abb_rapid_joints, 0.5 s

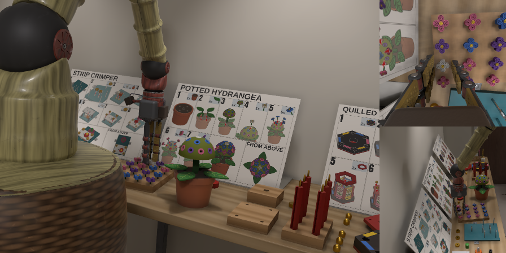R joints -33 32 30 83 0 35 93, 546 332 49, 0 0 -100, -87 -50 0, 33. Torso joints 256. Base. Camera -255 -707 412, 67 72 -19, 74 -66 8
MoveAbsJ [-32.7,32.2,29.9,82.7,0.1,35.1,92.9], vmax, fine, tool0;
g_MoveTo 32.6;
Set_torso [255.8];
Set_base [0.0,0.0,0.0];

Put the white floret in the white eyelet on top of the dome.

MoveAbsJ [-32.7,33.2,27.8,84.1,0.1,35.0,92.9], vmax, fine, tool0;
g_MoveTo 20.7;
Set_base [0.2,0.0,0.0];
